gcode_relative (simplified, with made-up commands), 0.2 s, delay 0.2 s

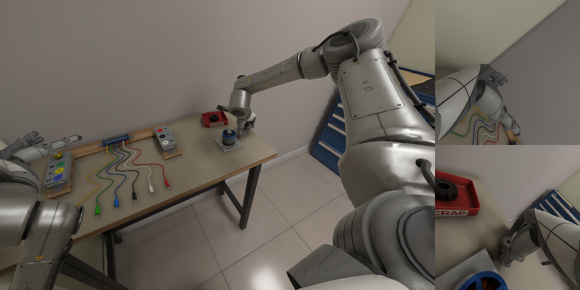R 666 -451 3, 0 0 -100, 51 -86 0, 10, tips 17 32 121, 18 69 123, 7 47 75, -11 43 66. L 616 171 238, 81 -58 -9, -57 -81 15, 104, tips 9 10 133, 25 -112 135, 7 -113 135, -11 -113 131. Base. Head -27 41. Camera 130 -39 510, 67 -34 -66, -45 -89 0

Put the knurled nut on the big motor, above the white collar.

T1 G91 G1 X-0.9 Y3.6 Z24.9 A0.0 B0.0 C2.0 S0.0
T1 M100 (thumb) -0.9 0.3 -0.2
T1 M100 (middle) 0.0 0.0 -2.0
T1 M100 (ring) 0.0 0.5 -1.0
